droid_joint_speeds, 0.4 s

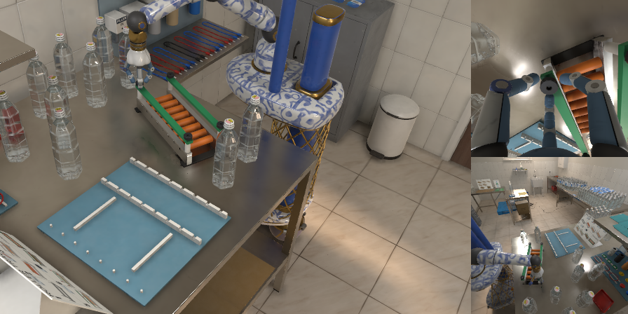R joints -49 51 28 61 -22 72 -123, 336 525 134, 0 0 -100, -96 -29 0, 39, tips 0 -28 147, 24 14 146, -24 14 147. Torso joints 583. Base. Camera -821 1691 1200, 38 -65 -66, -82 -57 9

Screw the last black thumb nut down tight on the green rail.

[-0.01, 0.00, -0.02, -0.01, 0.02, 0.01, 0.09, 0.79, 0.000, 0.011, 0.000, -0.010, -0.008, 0.000, 0.009, -0.008, -0.001, 0.000, 0.000, 0.000, 0.000]
